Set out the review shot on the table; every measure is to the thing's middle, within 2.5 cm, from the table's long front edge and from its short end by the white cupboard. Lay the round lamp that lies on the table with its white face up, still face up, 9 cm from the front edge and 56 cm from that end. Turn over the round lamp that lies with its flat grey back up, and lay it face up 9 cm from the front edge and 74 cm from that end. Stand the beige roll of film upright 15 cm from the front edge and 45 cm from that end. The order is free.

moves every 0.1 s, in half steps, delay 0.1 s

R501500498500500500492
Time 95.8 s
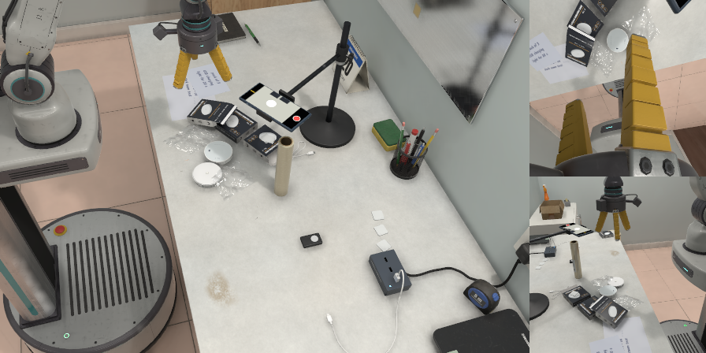C551 R468706493500600500528500404101e413611478

R502508499500492500500
R505520497500478500500
R509540499500460500500
R511556497501444498500
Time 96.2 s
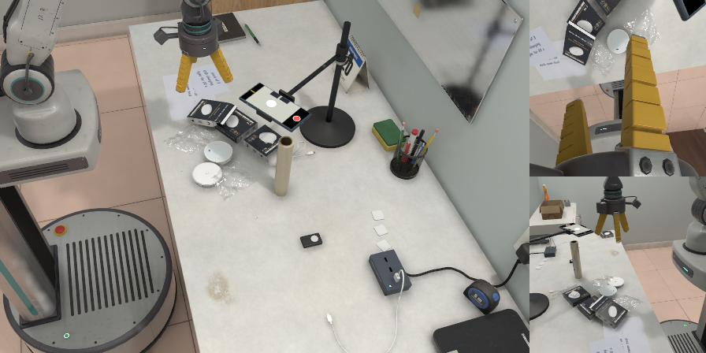C551 R468709493500600500539500408098e414611478

R513566498501432498500
R513572498501424498500
R515576498501422498500
R516576496501422498500
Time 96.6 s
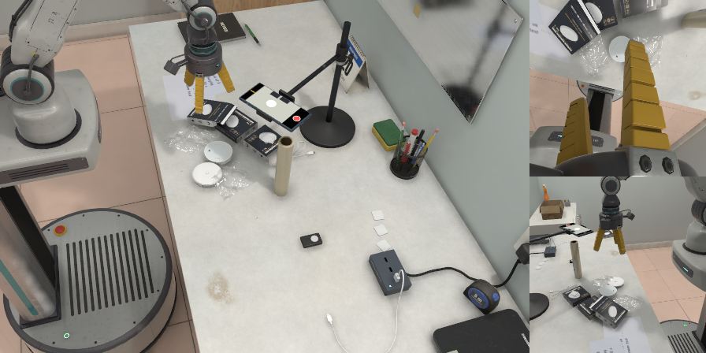C551 R471724493501600500580499440093e423616480

R516574496499420498500
R515574498499420498500
R515576498499420498500
R516576496499420498500
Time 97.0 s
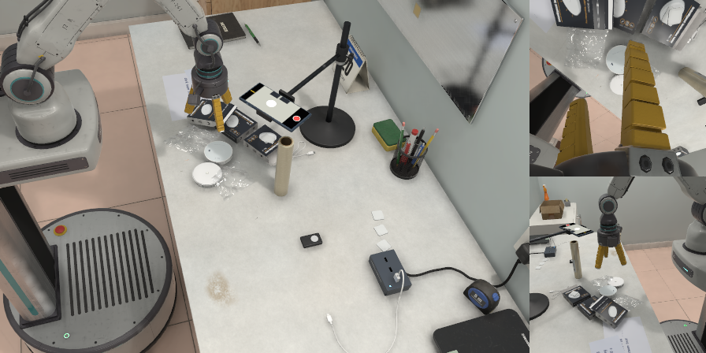C551 R474740493502600500600498495093e433625483

R514576496499428498500
R511576497499438498500
R507570498499456498500
R502556499501478498500
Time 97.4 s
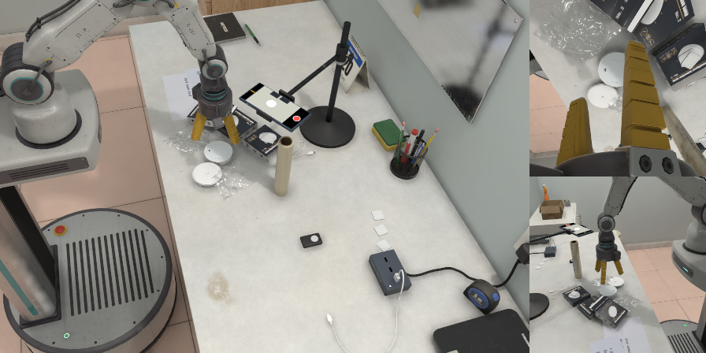C551 R477757493502600501590498544093e444636484

R501534498
R501514498
hold
R500498500500500500500
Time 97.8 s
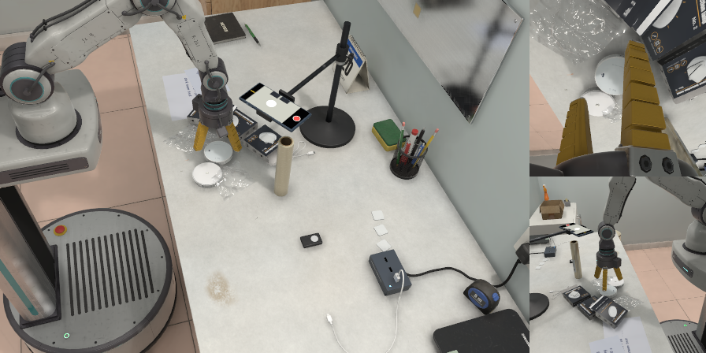C551 R477763492503600501587497549093e448643485

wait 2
R500510500
R500526500
R498538499
R498542499
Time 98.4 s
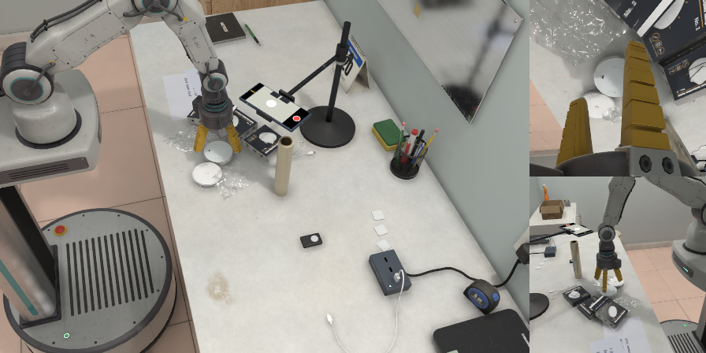C551 R477766493503600501587497549093e449645486

R498542499
R500540500500498500500
R500528500
hold
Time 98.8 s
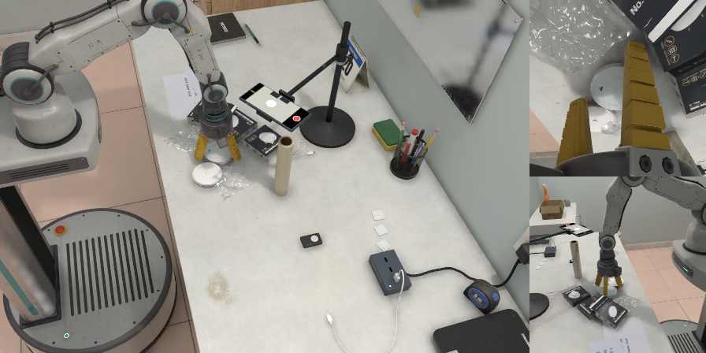C551 R477775493503600501587497549093e453652487

hold
R498498499501500498479
hold
R501500498
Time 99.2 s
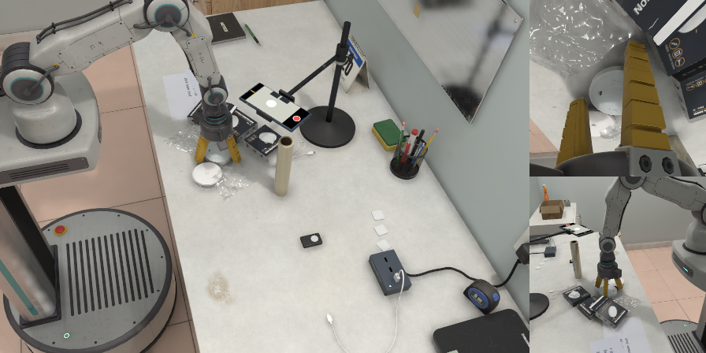C551 R477776493503600501587497550093e453653487

hold
hold
hold
hold
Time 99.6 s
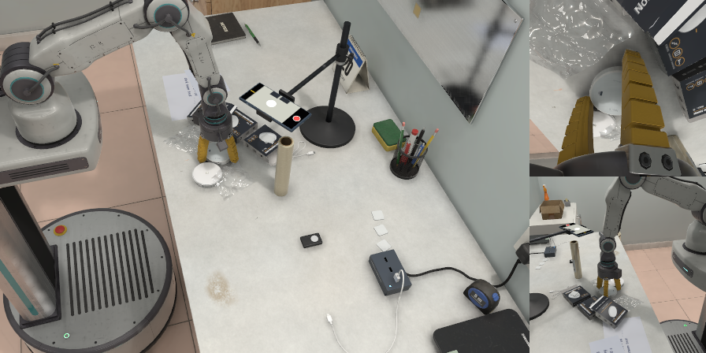C551 R477776493503600501587497550078e453653487

R500488500500500500492
R500472500
R500460500
R501458498
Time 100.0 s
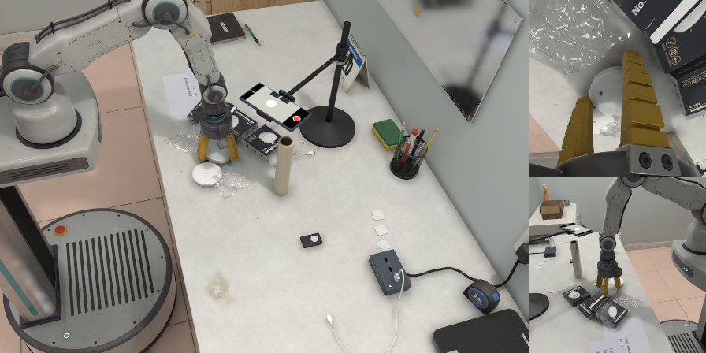C551 R477774493504600501587497550078e452651487

R499470498
hold
hold
hold
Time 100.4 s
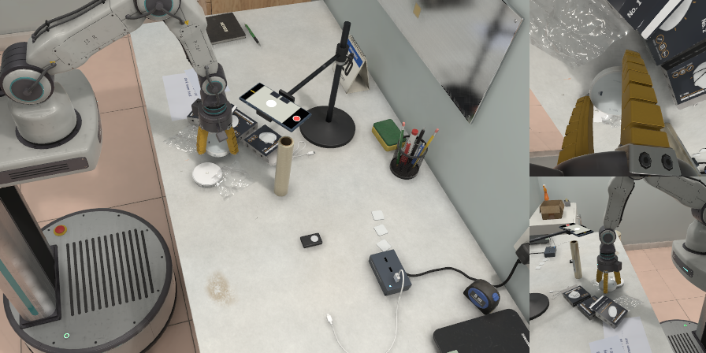C551 R477767493504600501587497550078e449646486

hold
R503496489501514496500
R509496476503532490500
R514494460507550483500
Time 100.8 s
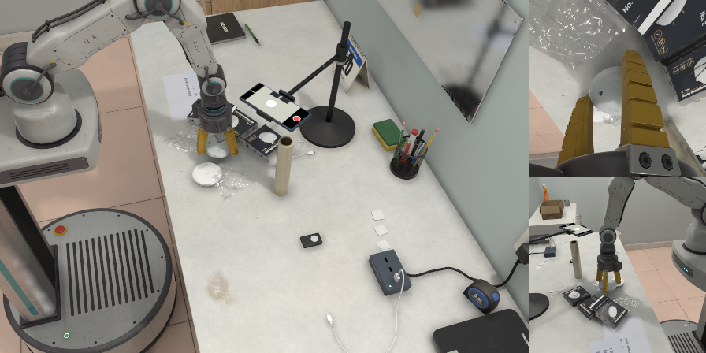C551 R478767491506600501590494543078e449645485

R518492449511566478500
R522488434514582473500
R526488422519594470500
R527488418524598468500
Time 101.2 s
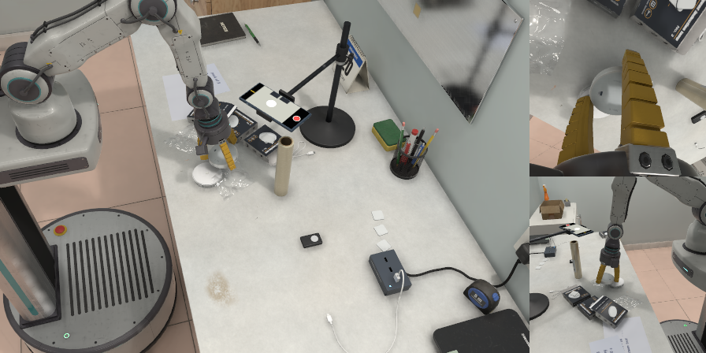C551 R482766480524597502597477490078e449643478

R528486416529598467500
R528486416531594466500
R528488414534592464500
R528490414539590462500
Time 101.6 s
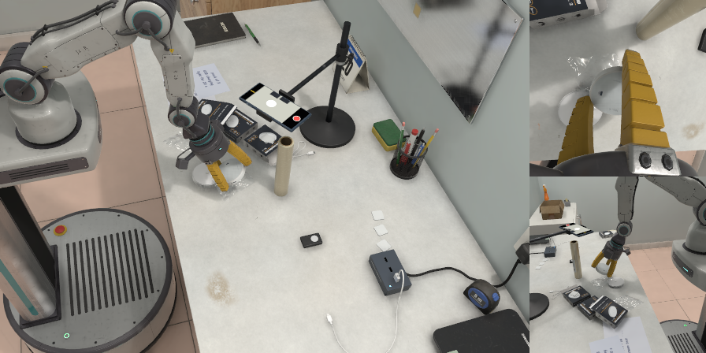C551 R488763463547588497557467425078e450643466

R528490416542586458500
R526492416543582456500
R526494414547578456500
R528496416548574454500
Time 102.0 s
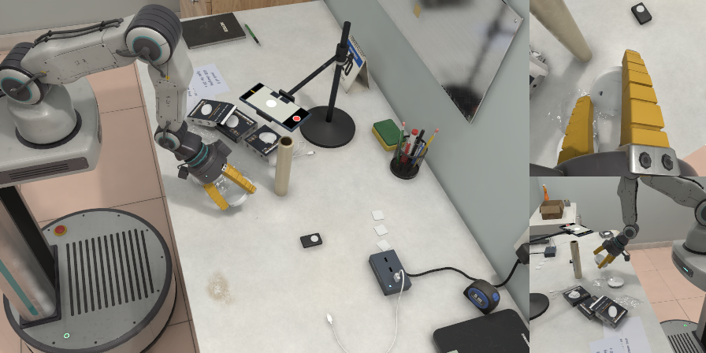C551 R494761445567573486492489401078e452649455

R526498416551568451500
R526500416552564447500
R526502416552560445500
R525502418555554444500
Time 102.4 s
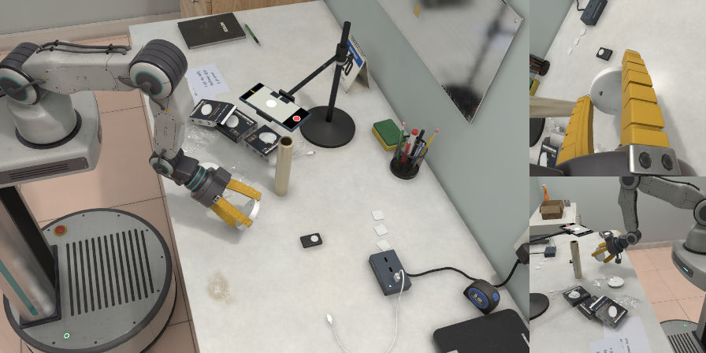C551 R500761427581553473450537421078e454661444

R525502418555550442500
R525502418555544437500
R524504420555538437500
R523504425552530440500
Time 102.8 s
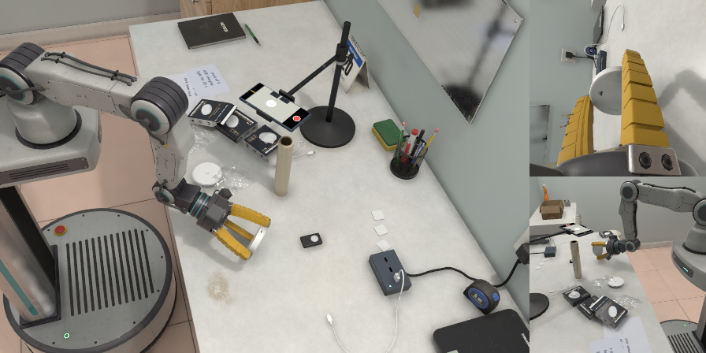C551 R506761410587529460457583465078e454675434

R519502431546524445500
R514506446534516456500
R511510464524510468500
R504518480514504481500
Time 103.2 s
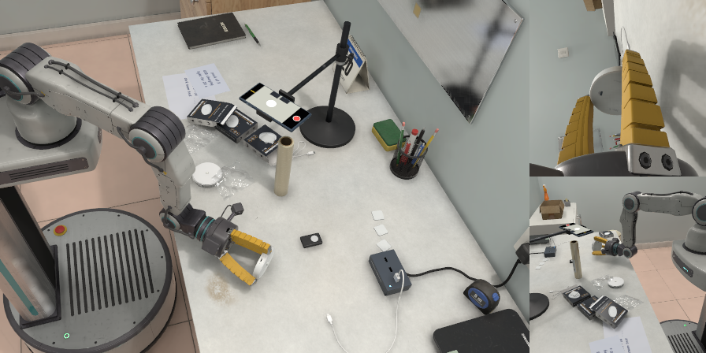C551 R510763397588510453488599498078e452689428

R502522492506502494500
R501526498
R500524500500500500500
R500514500
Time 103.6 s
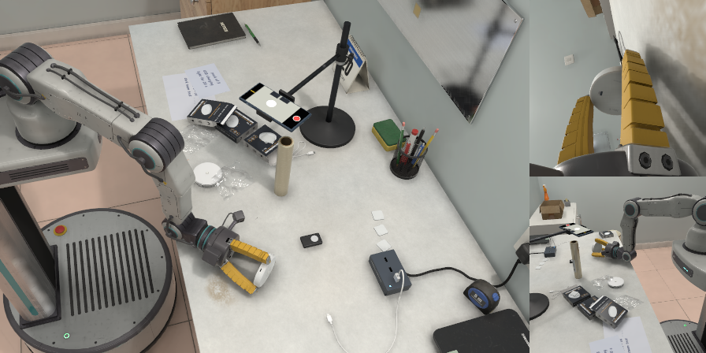C551 R510768395587507452494600503078e451696428

hold
hold
R499506502501500502510
R499506502501500502509
hold
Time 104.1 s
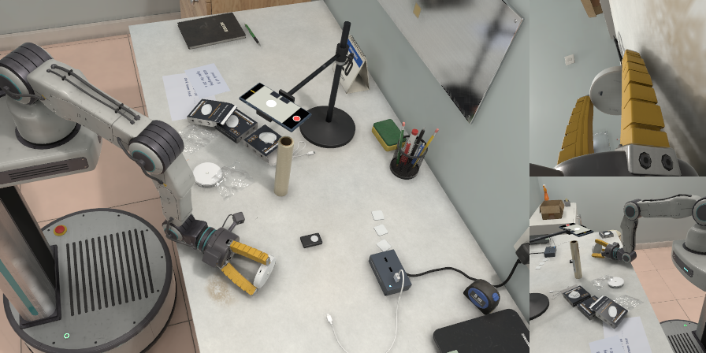C551 R510768395587506452494600503078e451698428

hold
hold
hold
hold
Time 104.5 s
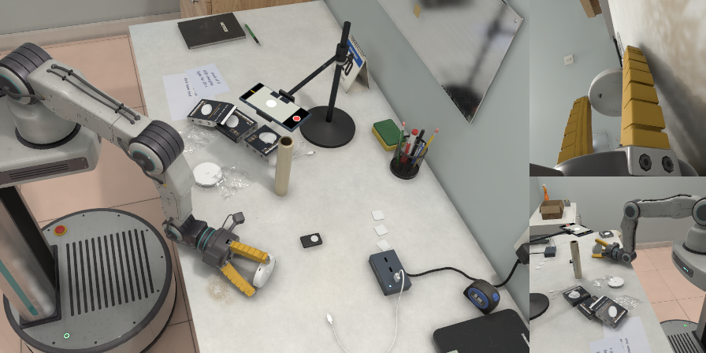C551 R510768395587507452494600503086e451698428

hold
R502500501504500507500
R502496499511500520500
R502496501516500530500
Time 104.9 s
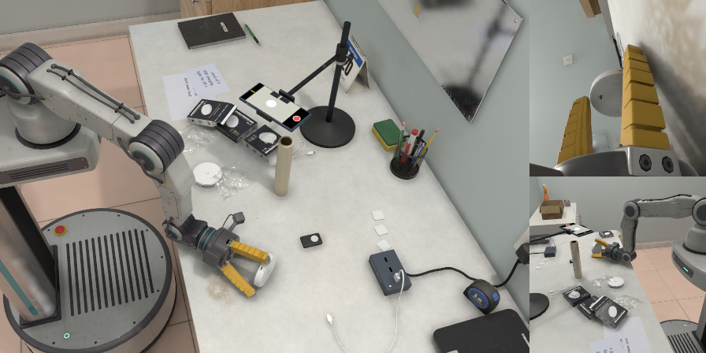C551 R511768395587509452492600504087e451697428

R500494500519500533500
R499496502519500533500
R498498501519500533500
R494500505517500532462
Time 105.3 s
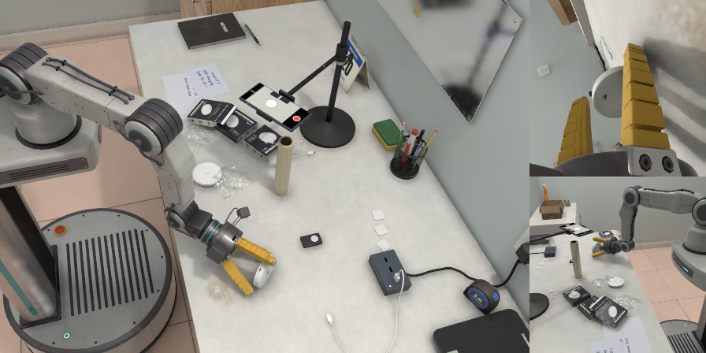C551 R511768395582534455470594517088e451681427

R491498510517498532500
R487498515515498527500
R486498519513498521500
R486498519510498516500
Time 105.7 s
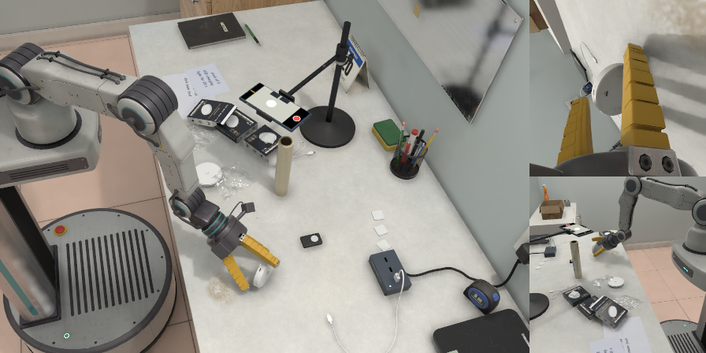C551 R509767396572557461450582527088e450668429

R485498516507498512500
R481502513
R480504511
R484496510498500493500
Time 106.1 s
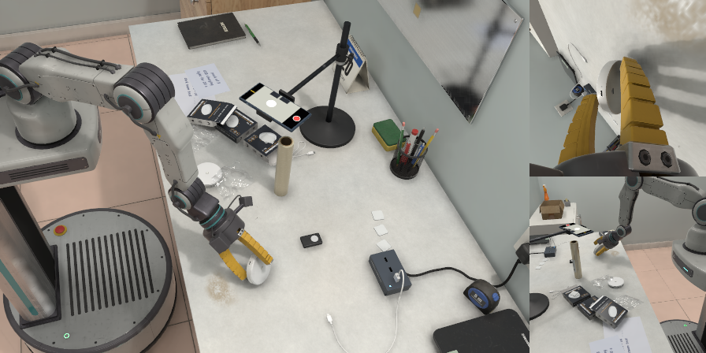C551 R505767400567565464442576531058e449663430

R482498511493500488500
R479504513492500485500
R478508512492500485500
R479510513492500485500
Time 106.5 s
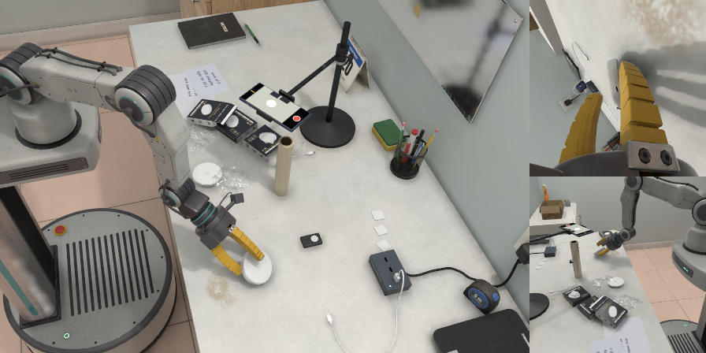C551 R501767402571559462448581528052e450665430

R480512511491500487500
R480514511493500489500
R482512511496500493500
R484508512
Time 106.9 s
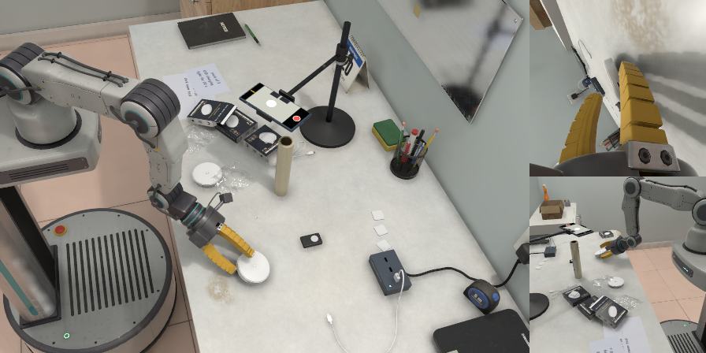C551 R497770405576550459456587523052e451673429

R484504510501500502500
R483502509504500507500
R480500511508500515500
R483490509511500520500
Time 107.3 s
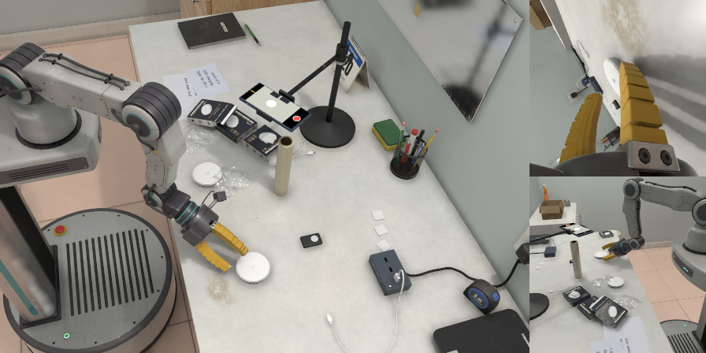C551 R493771407576551459455586524052e451673429

R492474506511500520500
R495466509509498524540
R494462519510492528540
R490468534508488530540
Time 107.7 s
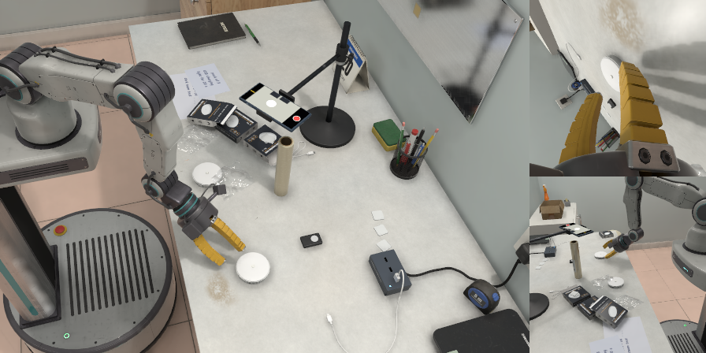C551 R490766408567565464442576529052e449661431

R485482550502480528539
R484492558498476527500
R484496560499474525500
R484498560499474525500
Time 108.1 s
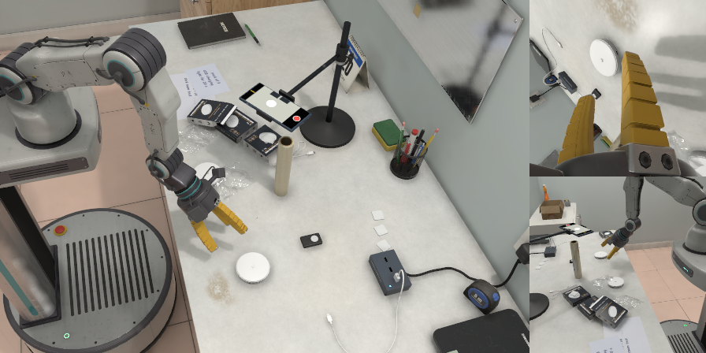C551 R487762418557578474424562522079e446648437

R484498560499472523500
R486498559497472522500
R486498559498472520500
R484500558500472521500
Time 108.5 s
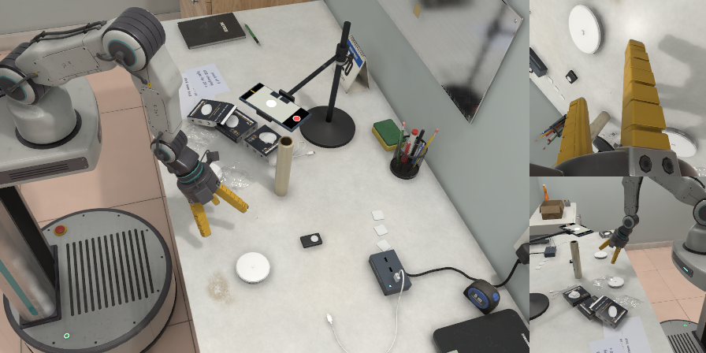C551 R484761430547587483412548504094e445643444

R484500558500472521500
R485500556498470520500
R487500557498470520500
R487500557500470521500
